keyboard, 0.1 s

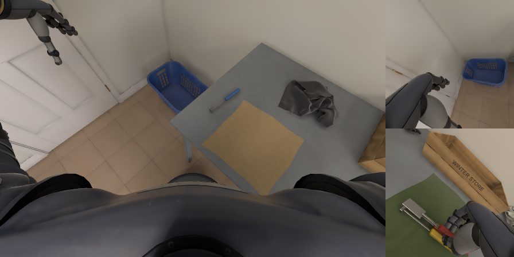R 665 533 -264, 0 100 0, 61 0 79, 11, tips 15 34 124, 20 60 125, 4 58 125, -13 57 122, -28 57 109. L -357 289 386, 0 100 0, 0 0 -100, 96, tips 15 12 123, 21 -106 124, 4 -106 125, -13 -107 122, -28 -104 102. Base. Head 0 66. Camera 597, 0 91 41, 100 0 0

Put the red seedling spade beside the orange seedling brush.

R> f6 w1 x11
